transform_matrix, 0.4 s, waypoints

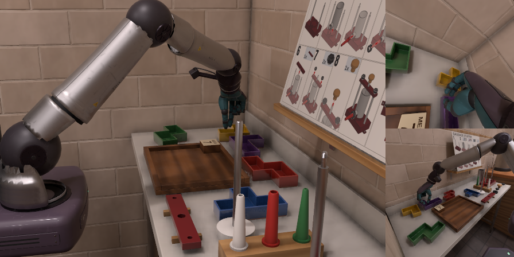R 572 403 78, -1 -2 -100, 41 91 -3, 10, tips 16 34 123, 23 59 124, 6 60 124, -10 40 65, -21 39 59. Base. Camera 238 -846 457, 17 94 -29, 98 -18 0
matrix: -0.911 0.411 -0.014 0.572 0.411 0.911 -0.022 0.403 0.003 -0.026 -1.000 0.078; gripper: 0.010; thumb: 0.016 0.034 0.123; index: 0.023 0.059 0.124; middle: 0.006 0.060 0.124; ring: -0.010 0.040 0.065; little: -0.021 0.039 0.059
base: 0.000 0.000 0.000

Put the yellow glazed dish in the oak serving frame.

matrix: -0.992 0.129 -0.006 0.595 0.129 0.991 -0.023 0.494 0.003 -0.023 -1.000 0.059; gripper: 0.016; thumb: 0.015 0.031 0.125; index: 0.024 0.062 0.125; middle: 0.006 0.063 0.125; ring: -0.010 0.040 0.066
